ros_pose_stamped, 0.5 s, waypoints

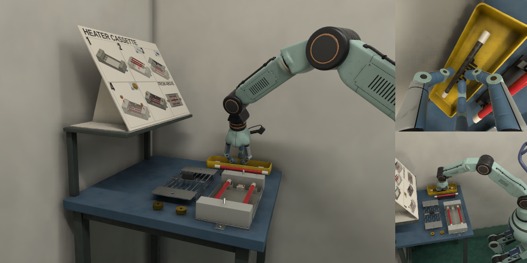R 546 -328 38, 5 -40 -91, -11 91 -40, 20, tips 0 -23 146, 12 9 144, -12 9 144. Base. Camera 215 718 345, 43 -88 -18, -90 -44 3
pose: {position: {x: 0.5459, y: -0.3284, z: 0.0379}, orientation: {x: -0.058, y: 0.977, z: -0.206, w: 0.013}}
gripper: {position: 0.0197}
thumb: {thumb_x: 0.0000, thumb_y: -0.0229, thumb_z: 0.1462}
index: {index_x: 0.0121, index_y: 0.0094, index_z: 0.1442}
middle: {middle_x: -0.0124, middle_y: 0.0092, middle_z: 0.1441}
base: {forward: 0.0000, left: 0.0000, turn_left: 0.000}

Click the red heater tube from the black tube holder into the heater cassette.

pose: {position: {x: 0.5222, y: -0.2589, z: 0.0708}, orientation: {x: -0.054, y: 0.972, z: -0.229, w: 0.011}}
gripper: {position: 0.0343}
thumb: {thumb_x: 0.0000, thumb_y: -0.0252, thumb_z: 0.1465}
index: {index_x: 0.0216, index_y: 0.0123, index_z: 0.1466}
middle: {middle_x: -0.0219, middle_y: 0.0131, middle_z: 0.1465}
base: {forward: -0.0002, left: 0.0000, turn_left: 0.000}
